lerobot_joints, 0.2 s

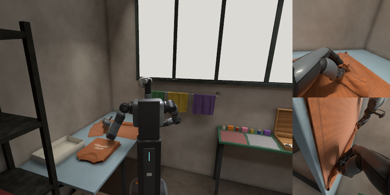R joints 36 30 -91 113 -28 -73 19, 436 59 829, 78 -32 -54, 33 94 -8, 0, tips 16 44 122, 24 57 125, 6 58 126, -13 50 121. L joints -16 27 8 100 4 -21 81, 545 494 834, 73 -29 -62, -51 -83 -21, 0, tips 17 -43 121, 25 -59 124, 6 -58 124, -13 -54 121. Torso joints 646. Base. Camera -1417 60 1680, 97 -3 -26, -3 -100 -1
{"right_j1.pos": 36.5, "right_j2.pos": 30.1, "right_j3.pos": -90.6, "right_j4.pos": 112.9, "right_j5.pos": -28.3, "right_j6.pos": -72.9, "right_j7.pos": 18.9, "right_grip.pos": 0, "right_thumb_x.pos": 16.1, "right_thumb_y.pos": 43.5, "right_thumb_z.pos": 121.8, "right_index_x.pos": 24.3, "right_index_y.pos": 56.5, "right_index_z.pos": 125.1, "right_middle_x.pos": 5.6, "right_middle_y.pos": 58.4, "right_middle_z.pos": 125.6, "right_ring_x.pos": -12.8, "right_ring_y.pos": 50.1, "right_ring_z.pos": 121.1, "left_j1.pos": -15.8, "left_j2.pos": 26.6, "left_j3.pos": 8.5, "left_j4.pos": 99.7, "left_j5.pos": 4.0, "left_j6.pos": -20.7, "left_j7.pos": 80.8, "left_grip.pos": 0, "left_thumb_x.pos": 17.5, "left_thumb_y.pos": -43.4, "left_thumb_z.pos": 121.5, "left_index_x.pos": 24.6, "left_index_y.pos": -59.4, "left_index_z.pos": 124.5, "left_middle_x.pos": 5.6, "left_middle_y.pos": -58.4, "left_middle_z.pos": 123.8, "left_ring_x.pos": -13.2, "left_ring_y.pos": -54.0, "left_ring_z.pos": 120.8, "t1.pos": 645.5, "forward.pos": 0.0, "left.pos": 0.0, "turn_left.pos": 0.0}

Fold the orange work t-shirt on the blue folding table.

{"right_j1.pos": 36.7, "right_j2.pos": 30.1, "right_j3.pos": -90.9, "right_j4.pos": 112.1, "right_j5.pos": -29.5, "right_j6.pos": -72.8, "right_j7.pos": 19.0, "right_grip.pos": 0, "right_thumb_x.pos": 19.1, "right_thumb_y.pos": 57.6, "right_thumb_z.pos": 115.9, "right_index_x.pos": 23.4, "right_index_y.pos": 43.9, "right_index_z.pos": 120.0, "right_middle_x.pos": 5.6, "right_middle_y.pos": 50.6, "right_middle_z.pos": 122.2, "right_ring_x.pos": -12.9, "right_ring_y.pos": 50.0, "right_ring_z.pos": 121.2, "left_j1.pos": -15.0, "left_j2.pos": 26.5, "left_j3.pos": 8.3, "left_j4.pos": 98.9, "left_j5.pos": 3.9, "left_j6.pos": -21.0, "left_j7.pos": 80.7, "left_grip.pos": 0, "left_thumb_x.pos": 19.3, "left_thumb_y.pos": -56.2, "left_thumb_z.pos": 116.3, "left_index_x.pos": 23.6, "left_index_y.pos": -48.3, "left_index_z.pos": 120.4, "left_middle_x.pos": 5.6, "left_middle_y.pos": -54.9, "left_middle_z.pos": 122.4, "left_ring_x.pos": -13.3, "left_ring_y.pos": -53.8, "left_ring_z.pos": 120.8, "t1.pos": 645.4, "forward.pos": 0.0, "left.pos": 0.0, "turn_left.pos": 0.0}
